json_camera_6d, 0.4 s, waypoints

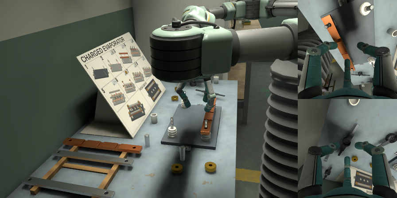R 199 -125 1194, 8 92 39, -30 40 -87, 45, tips 0 -30 146, 26 15 147, -26 15 146. L 157 12 809, 11 90 41, -99 4 16, 57, tips 0 36 146, 32 -18 146, -32 -18 146. Base. Camera 1289, -8 -92 -39
{"right": {"position": [0.199, -0.125, 1.194], "rotation": [0.950, 0.047, -0.308, -0.301, 0.398, -0.867], "gripper": 0.045, "thumb": [0.000, -0.030, 0.146], "index": [0.026, 0.015, 0.147], "middle": [-0.026, 0.015, 0.146]}, "left": {"position": [0.157, 0.012, 0.809], "rotation": [-0.125, 0.424, -0.897, -0.986, 0.044, 0.158], "gripper": 0.057, "thumb": [0.000, 0.036, 0.146], "index": [0.032, -0.018, 0.146], "middle": [-0.032, -0.018, 0.146]}, "base": [0.000, 0.000, 0.000]}

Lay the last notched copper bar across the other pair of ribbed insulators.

{"right": {"position": [0.199, -0.115, 1.197], "rotation": [0.950, 0.052, -0.308, -0.303, 0.400, -0.865], "gripper": 0.045, "thumb": [0.000, -0.030, 0.146], "index": [0.027, 0.016, 0.146], "middle": [-0.026, 0.015, 0.146]}, "left": {"position": [0.063, 0.035, 0.770], "rotation": [0.347, 0.354, -0.869, -0.933, 0.220, -0.283], "gripper": 0.057, "thumb": [0.000, 0.037, 0.146], "index": [0.031, -0.018, 0.147], "middle": [-0.031, -0.018, 0.147]}, "base": [0.000, 0.000, 0.000]}
